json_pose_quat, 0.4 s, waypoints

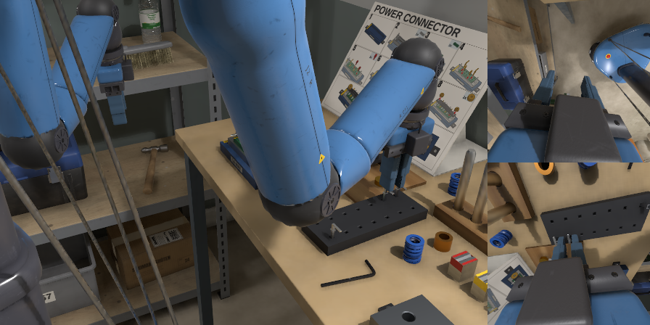R 517 -185 72, 1 5 -100, -94 33 0, 14. L 324 383 105, 9 6 -99, -56 -82 -10, 54. Base. Camera -201 -511 545, 62 60 -50, 69 -72 -2
{"right": {"position": [0.517, -0.185, 0.072], "rotation": [0.020, -0.578, 0.816, 0.015], "gripper": 0.014}, "left": {"position": [0.324, 0.383, 0.105], "rotation": [0.043, -0.954, 0.296, -0.034], "gripper": 0.054}, "base": [0.000, 0.000, 0.000]}

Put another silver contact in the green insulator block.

{"right": {"position": [0.517, -0.184, 0.053], "rotation": [0.023, -0.578, 0.816, 0.015], "gripper": 0.006}}
